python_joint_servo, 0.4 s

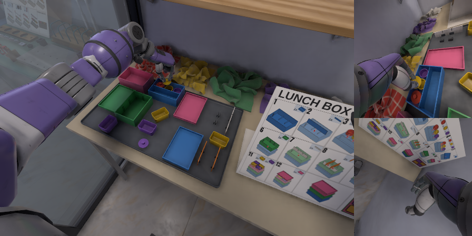R joints -12 147 23 132 114 -79 71, 261 -272 281, -79 -26 -55, 60 -48 -64, 46, tips 15 16 124, 21 78 125, 4 78 125, -12 79 122. L joints 72 34 -34 49 78 -66 -55, 621 294 89, 0 -2 -100, -68 74 -1, 0, tips 15 -36 125, 16 -59 126, 6 -44 68, -10 -41 60. Torso joints 468. Base. Head 24 54. Camera 135 30 566, 54 24 -81, 41 -91 0
right.servo_j([-0.216, 2.559, 0.397, 2.302, 1.989, -1.370, 1.238])
right.gripper.move(0.046)
right.move_thumb(0.015, 0.016, 0.124)
right.move_index(0.021, 0.078, 0.125)
right.move_middle(0.004, 0.078, 0.125)
right.move_ring(-0.012, 0.079, 0.122)
left.servo_j([1.264, 0.602, -0.601, 0.849, 1.357, -1.149, -0.968])
left.gripper.move(0.000)
left.move_thumb(0.015, -0.036, 0.125)
left.move_index(0.016, -0.059, 0.126)
left.move_middle(0.006, -0.044, 0.068)
left.move_ring(-0.010, -0.041, 0.060)
torso.move(0.468)
base.move(0.000, 0.000, 0.000)
head.move(0.419, 0.943)

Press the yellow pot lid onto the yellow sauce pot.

right.move_thumb(0.015, 0.017, 0.124)
left.servo_j([1.314, 0.549, -0.605, 0.720, 1.379, -1.182, -1.089])
left.move_thumb(0.016, -0.042, 0.123)
left.move_index(0.017, -0.053, 0.124)
head.move(0.419, 0.942)
